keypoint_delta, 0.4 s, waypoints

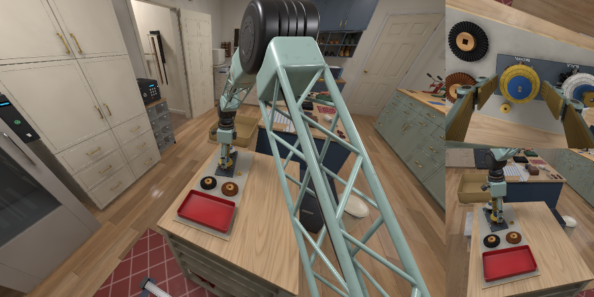R 19 625 735, 0 100 0, 20 0 98, 100. Camera 719, 0 59 81, 100 0 0

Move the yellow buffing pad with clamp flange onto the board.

R500500500504500517496500482
